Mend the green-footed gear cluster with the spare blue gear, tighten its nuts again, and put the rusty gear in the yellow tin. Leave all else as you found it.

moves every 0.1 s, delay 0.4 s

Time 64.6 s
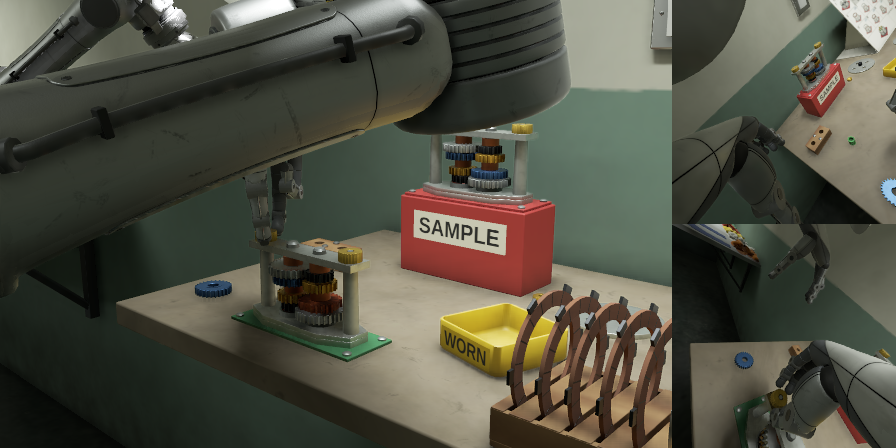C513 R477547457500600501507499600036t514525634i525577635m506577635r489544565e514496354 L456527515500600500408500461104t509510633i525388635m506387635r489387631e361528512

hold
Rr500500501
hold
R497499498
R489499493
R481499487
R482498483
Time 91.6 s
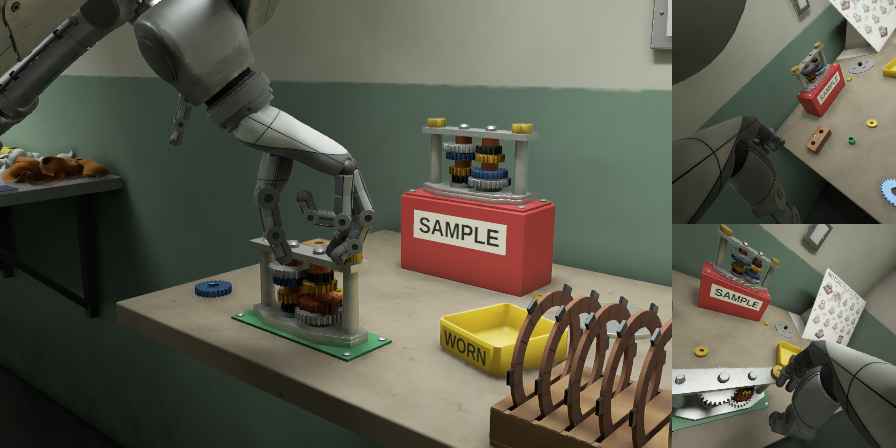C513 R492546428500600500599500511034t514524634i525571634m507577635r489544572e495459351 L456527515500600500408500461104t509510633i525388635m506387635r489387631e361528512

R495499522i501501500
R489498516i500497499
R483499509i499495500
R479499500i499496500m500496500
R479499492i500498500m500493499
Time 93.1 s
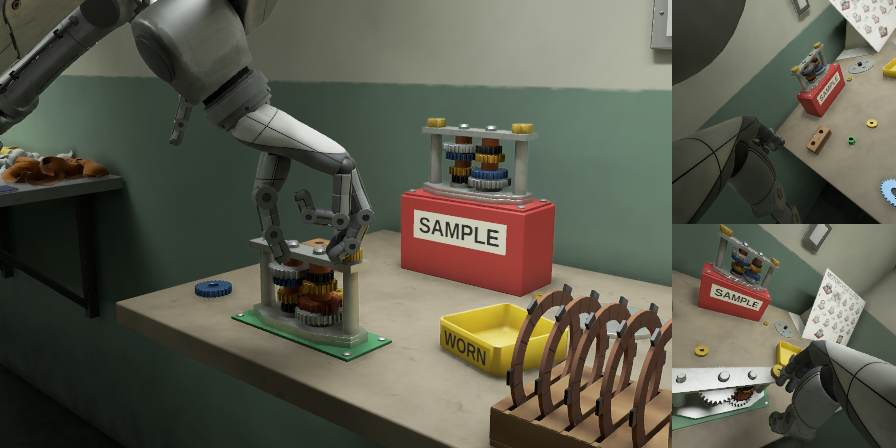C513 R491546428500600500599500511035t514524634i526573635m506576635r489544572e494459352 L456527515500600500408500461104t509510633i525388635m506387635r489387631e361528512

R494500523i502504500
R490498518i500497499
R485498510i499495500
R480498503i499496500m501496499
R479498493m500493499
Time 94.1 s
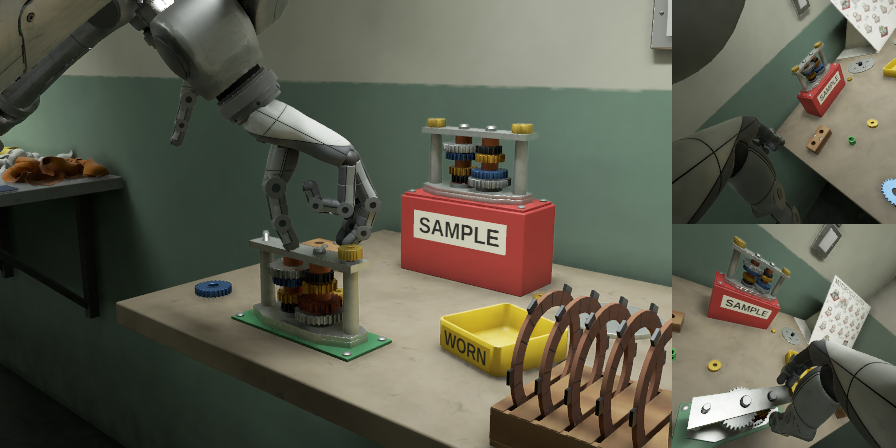C513 R489546439500600500599500511040t514523634i525578636m509581636r489544572e491460360 L456528516500600500408500461104t509510633i525388635m506387635r489387631e361528512

R516500489m500503501
R520499498i501506501m500503500
R518499508i501508501m500502500
R512500516i502509501
R504500512
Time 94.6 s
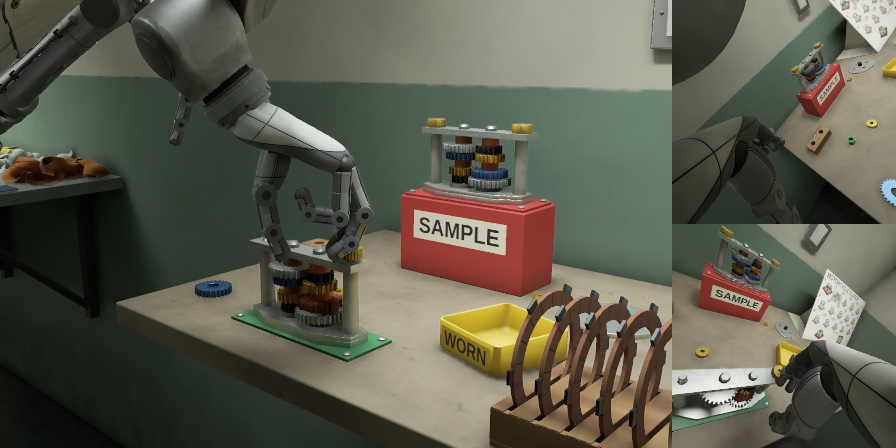C513 R491546428500600500599500511035t514524634i525573635m506575635r489544572e494459352 L456527515500600500408500461104t509510633i525388635m506387635r489387631e361528512

Ri501500500
R499498498i500497500
hold
R500499500
R498499509
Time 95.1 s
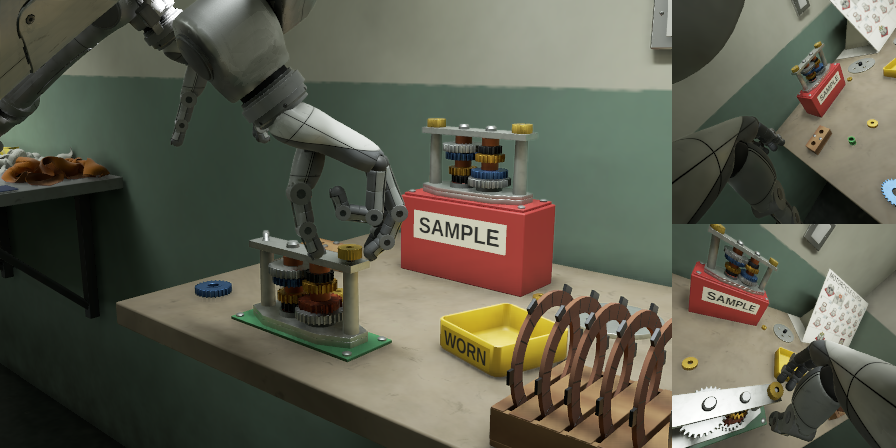C513 R498546432500600500599500510040t514524634i526581635m506578635r489544572e496461353 L456528516500600500408500461104t509510633i525388635m506387635r489387631e361528512

R496499517
R491499518
R485500514e488501517
R480499504
R479499495m500496500
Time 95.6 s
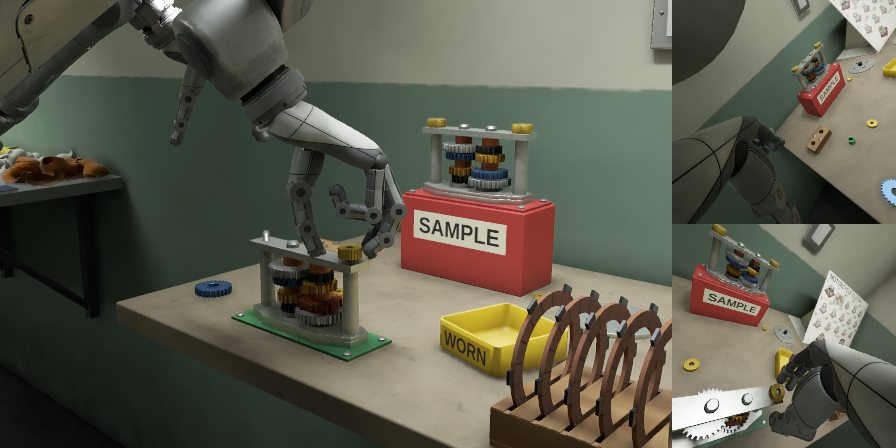C513 R498546435500600500599500510039t514524634i526579635m506578635r489544572e495462356 L456527515500600500408500461104t509510633i525388635m506387635r489387631e361528512

R485500485m500496499
R492500478
R500500475m499501500
R505500476m499502501
R510500481
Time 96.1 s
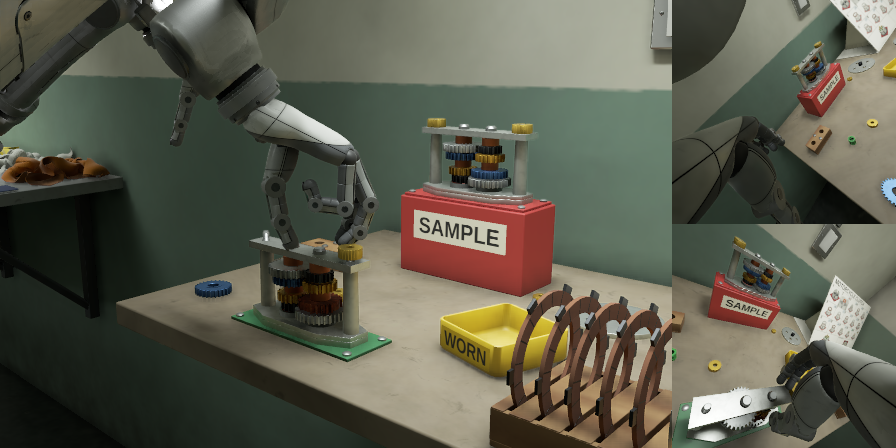C513 R489546439500600500599500511038t514524634i526578635m508578635r489544572e491461360 L456527515500600500408500461104t509510633i525388635m506387635r489387631e361528512

R516500487m500501500
R520500496i500505501m500501500
R520499506i501507501
R517499517i502509501
R512500521
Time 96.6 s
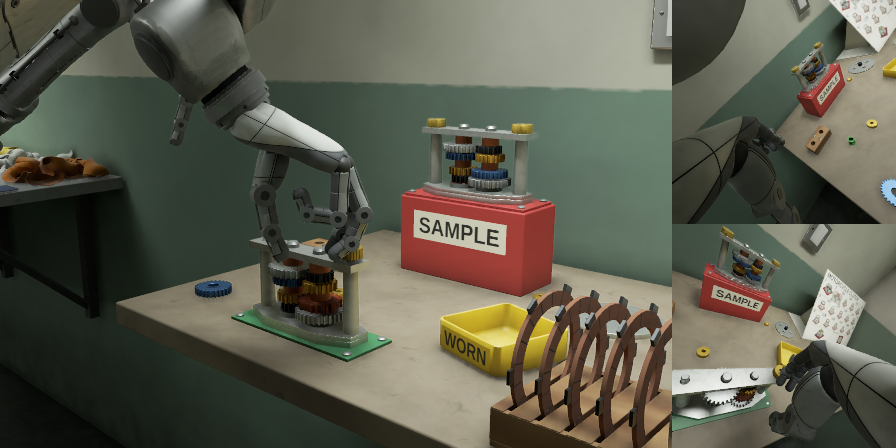C513 R490546429500600500599500510036t514524634i526574635m506577635r489544572e494458353 L456527515500600500408500461104t509510633i525388635m506387635r489387631e361528512

R507499513i500500501
Ri500498500
hold
Ri500498499
Ri500497500m500499500
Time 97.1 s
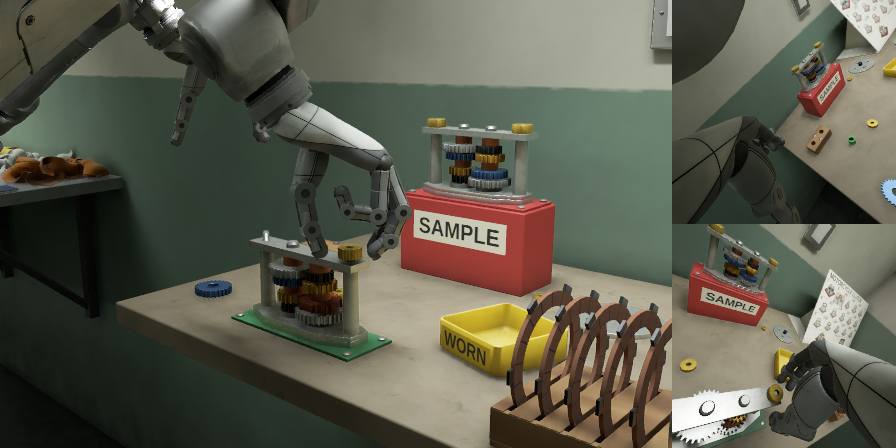C513 R500546434499600499599501510040t514524634i526581635m507578635r489544572e496463354 L456528515500600500408500461104t509510633i525388635m506387635r489387631e361528512

Rt501504500i500495500m500496500
hold
Ri500495500m500495500
Rt500503500i500495500m500495500
Ri500495500
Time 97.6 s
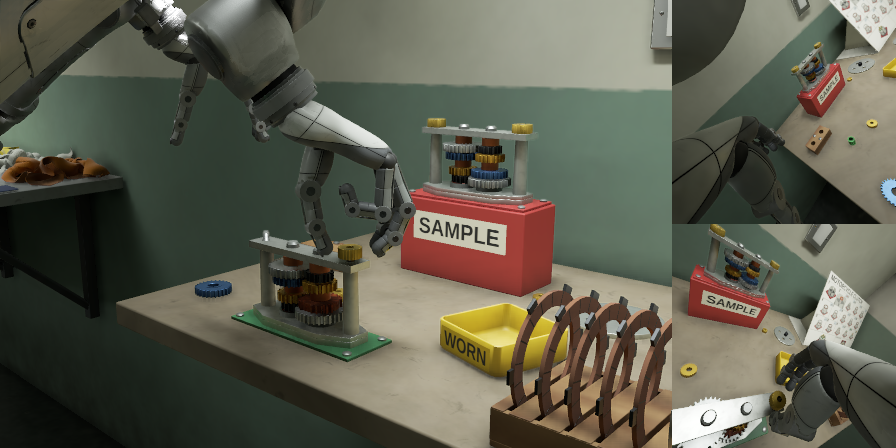C513 R500546434500600500599500510038t514524634i526578635m507578635r489544572e496462354 L456527515500600500408500461104t509510633i525388635m506387635r489387631e361528512

Rt500503500i500495500m500495500
Rt500503500i500495500m500495500
Ri500495500m500495500
Rt500499500m500495500
Ri499500500m500498500
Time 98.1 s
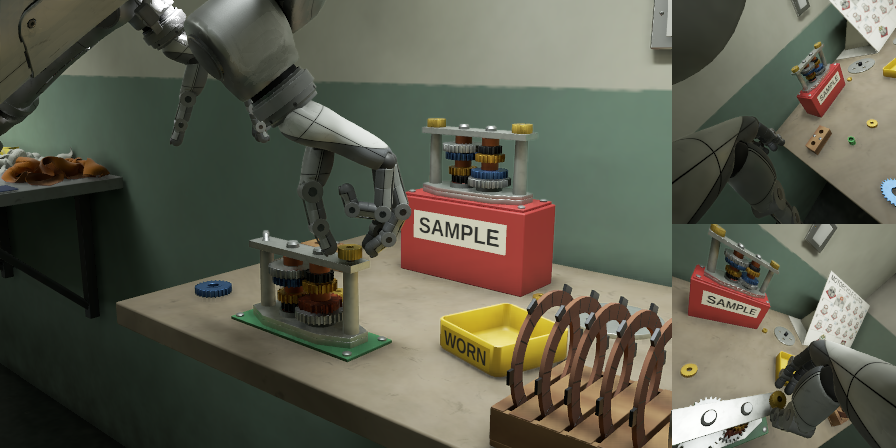C513 R500546434500600500599500510025t515529634i526569635m506570635r489544572e496462354 L456527515500600500408500461104t509510633i525388635m506387635r489387631e361528512

Rt500505499i499497499m500499499r500500499
Rt501510498i499496498m500498498r500500497
Rt501511498i499495498m500497498
Rt501510498r500500497
Rt501509498i499494499m500496499r500500497
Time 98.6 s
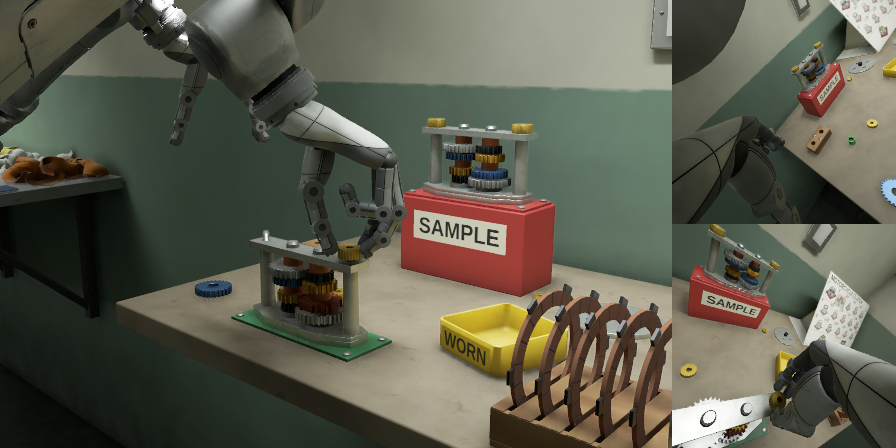C513 R501546434500600500599500510020t515529634i526566636m506565635r489544571e496462354 L456527515500600500408500461104t509510633i525388635m506387635r489387631e361528512

R500498499t500509498r500500497
R500496499t500509498r500500497
R499496499t500510498i499494498m500496498r500501497
R499497499t500510497r500501497
Rt500511497r500501497
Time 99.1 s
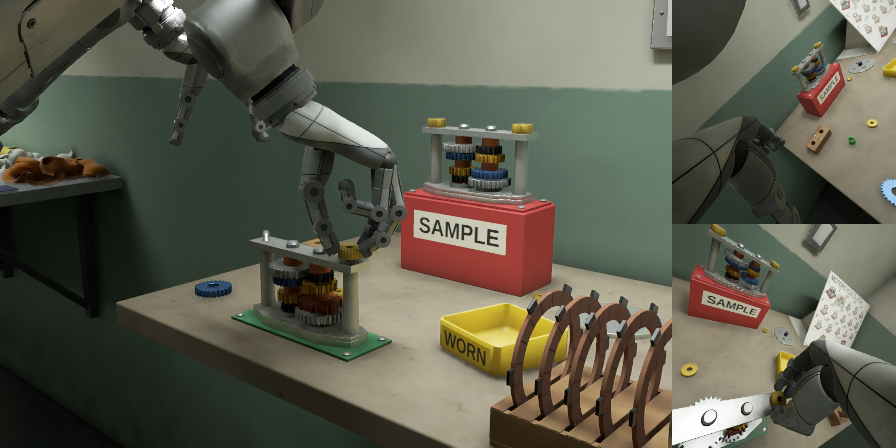C513 R500546434500600500599500510018t515531634i526565636m507565635r489544567e496462354 L456527515500600500408500461104t509510633i525388635m506387635r489387631e361528512

Rt500511497r500501497
Rt500511497
Rt500511497r500501499
R499500498t500511497r500501499
R499502498t500508498i499496499m500497499
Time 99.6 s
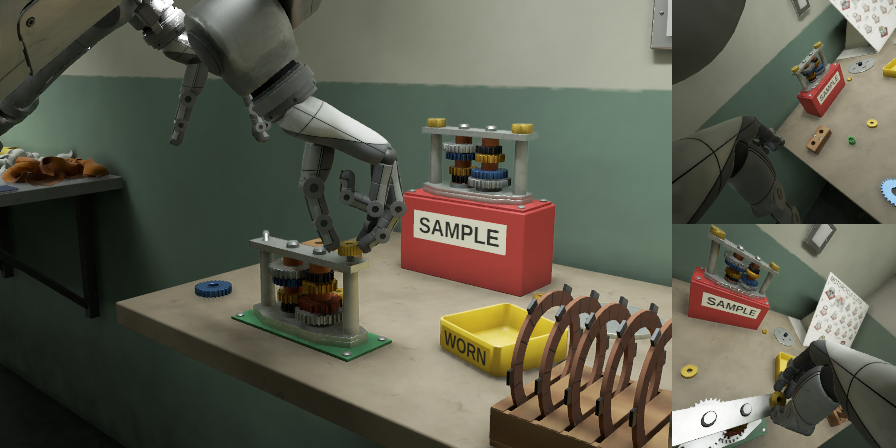C513 R500545435500600500599500510018t515531634i526565636m507564635r489545562e496462353 L456527515500600500408500461104t509510633i525388635m506387635r489387631e361528512

R500502499t500503500i500498500m500499500
R500501499t500499500i500501500m500501500r500499501
R499501499t500499500
R499502499500501500500t500499500
Rt500499500i500501500m500501500
R500500499500500500500t500497500i500503500m500503500
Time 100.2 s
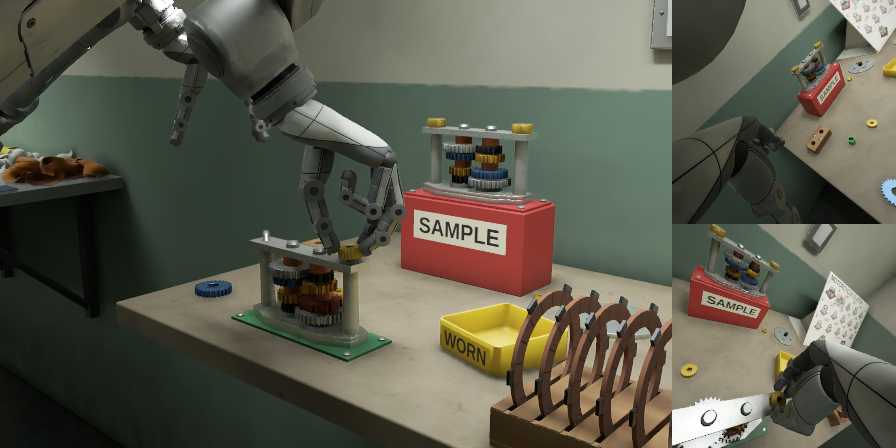C513 R500546434500600500599500510019t515530634i526565636m507565635r489546560e496462354 L456527515500600500408500461104t509510633i525388635m506387635r489387631e361528512

Rt500503500i499498499m500501500r500498510
Rt501508499i499495499m500497499r500498509
R499499499t501510498i499494499m500495499r500500503
Rt501509498i499495499r500500497
Rt501508498r500500497
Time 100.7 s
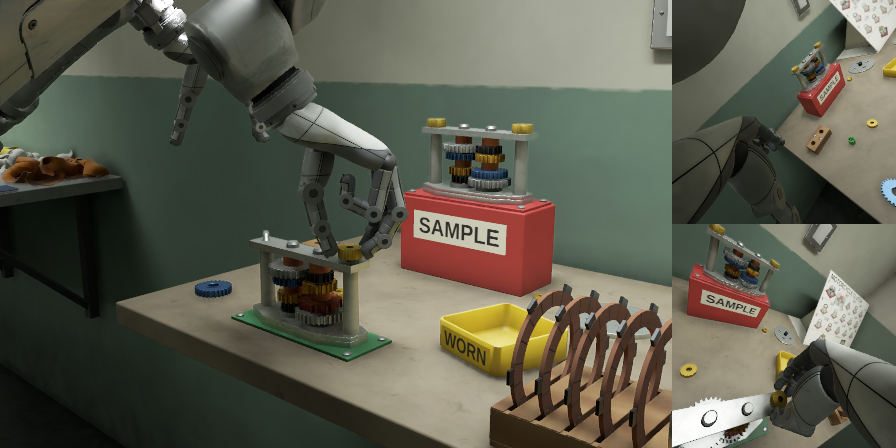C513 R500546435500600500600500510024t515528634i526568636m507568635r489545561e496463354 L456527515500600500408500461104t509510633i525388635m506387635r489387631e361528512

R500498499t500508498i499495498r500500497
R500497499t500508498r500501497
R499496499t500509498
R499496499t500509498r500501497
Rt500509498
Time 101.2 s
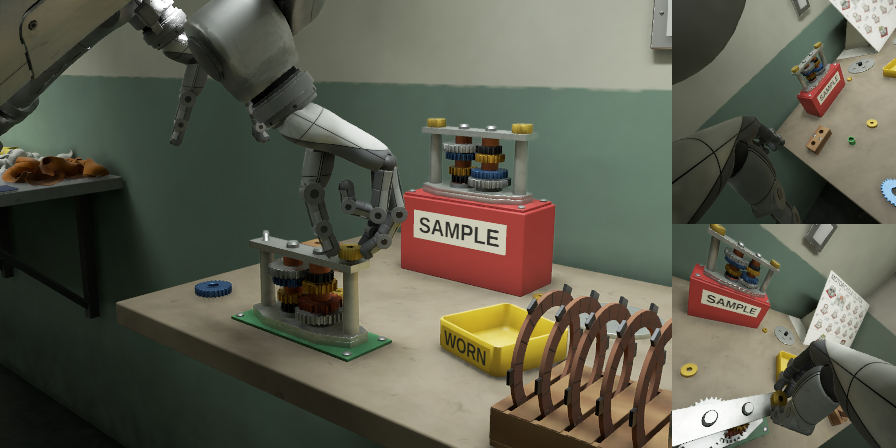C513 R500546435500600500600500510019t515531634i525566636m507566635r489544566e496463354 L456527515500600500408500461104t509510633i525388635m506387635r489387631e361528512

Rt500510498m500496499r500501498
Rt500510498i500494499r500501499
Rt500510498r500502499
R500498498t500510497m500496498
R500492498t500510497
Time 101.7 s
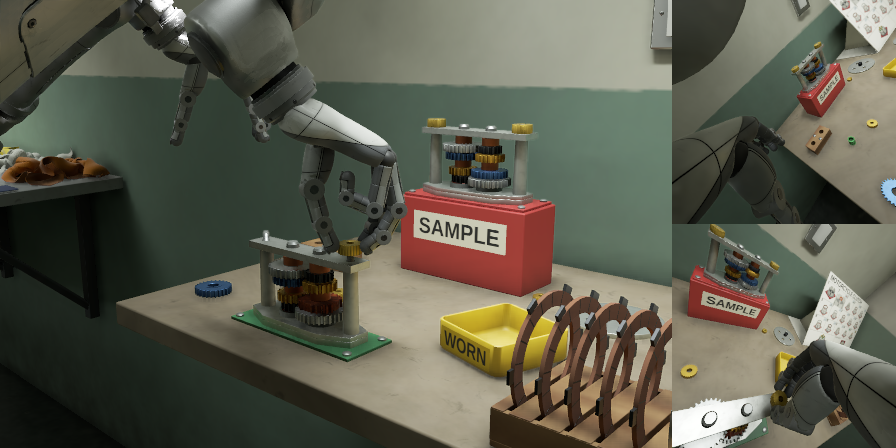C513 R500545435500600500600500510019t515531634i525565635m507566635r489545562e496462354 L456527515500600500408500461104t509510633i525388635m506387635r489387631e361528512

R500487500500498500500t500511497
R505487508500493500500t500511497i498494498
R511492516501488500500t500511497m499495498
R515501522501485500500t500511497
R517509524500485500500t500511497
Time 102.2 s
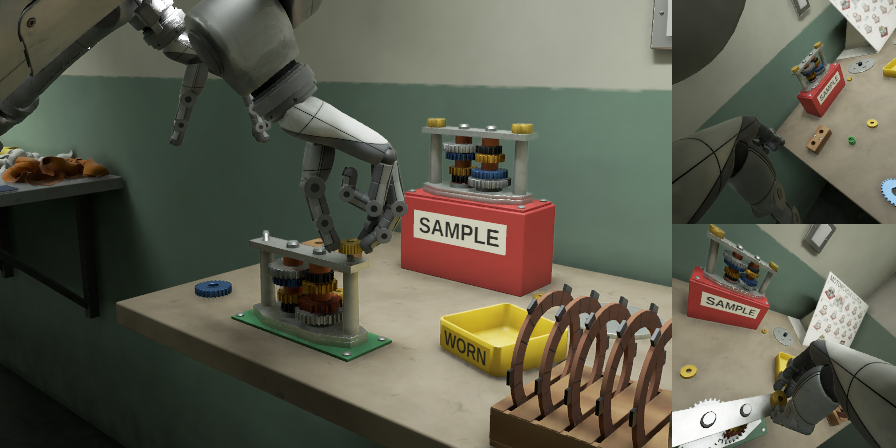C513 R500544435500600500600500510018t515531634i526565636m507566635r489547560e496462353 L456527515500600500408500461104t509510633i525388635m506387635r489387631e361528512

R516516524500485500500t500511497
R515520522501484500500t500511497e510522509
R513524519502484499500t500511497
R511527515502484500500t500511497
R508531511501485500500t500511497
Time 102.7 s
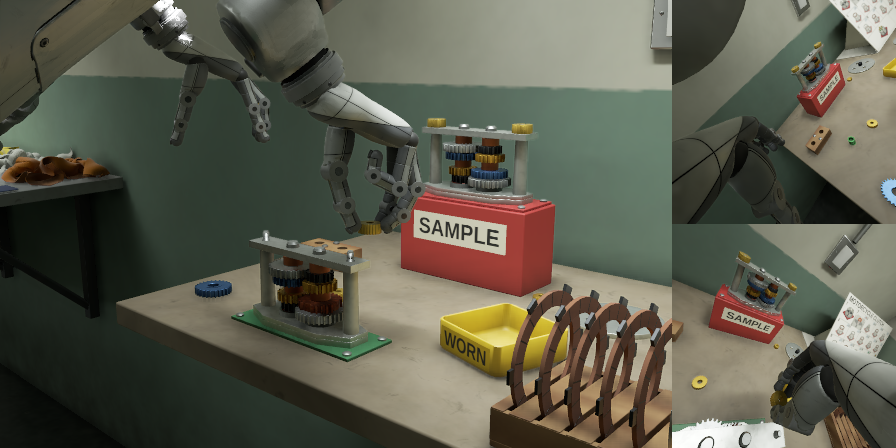C513 R507543444500600499595501530018t515531634i525565636m506566635r489547560e499466354 L456527515500600500408500461104t509510633i525388635m506387635r489387631e361528512

R506533509501485500500t500511497
R503532505501484500500t500511497
R501528502501485500500t500511497
R500521499501491500500t500511497
R499514499t500508498i499495498m500497499
